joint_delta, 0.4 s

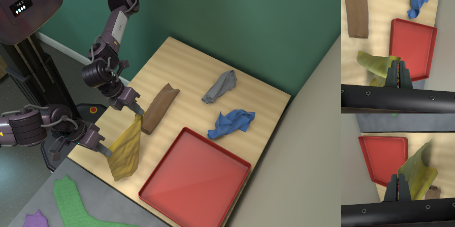R joints 6 43 -20 119 -59 -53 7, 479 -181 1068, 52 15 -84, -85 0 -53, 2. L joints 29 14 -64 102 3 -98 -28, 479 -6 1071, 49 19 -85, 86 0 50, 2. Torso joints 947. Base. Camera 817 -381 1957, -24 42 -88, 85 53 2

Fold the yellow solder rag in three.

R462512500521491496525501 L487514458517571487467498 B500500500
